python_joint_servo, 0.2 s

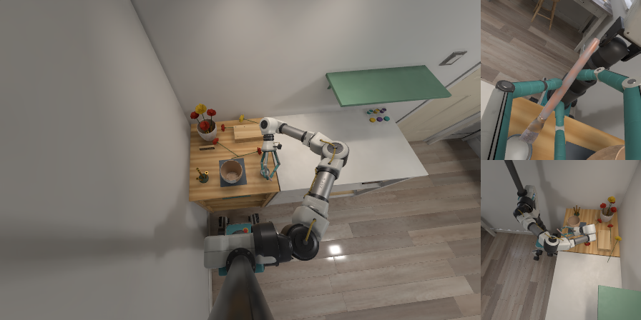R joints 95 41 -116 81 -46 114 130, 351 -197 989, -87 2 -50, 2 100 2, 35, tips 0 -4 197, 26 16 199, -33 17 200. Torso joints 350. Base. Camera 72 -13 1853, 42 -3 -91, -8 -100 0
arm.servo_j([1.654, 0.708, -2.018, 1.414, -0.811, 1.990, 2.261])
arm.gripper.move(0.035)
arm.move_thumb(0.000, -0.004, 0.197)
arm.move_index(0.026, 0.016, 0.199)
arm.move_middle(-0.033, 0.017, 0.200)
torso.move(0.350)
base.move(0.000, 0.000, 0.000)

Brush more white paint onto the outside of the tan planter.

arm.servo_j([1.649, 0.704, -2.020, 1.407, -0.819, 1.988, 2.255])
arm.gripper.move(0.037)
arm.move_thumb(0.000, 0.014, 0.189)
arm.move_index(0.024, 0.000, 0.197)
arm.move_middle(-0.036, 0.006, 0.199)
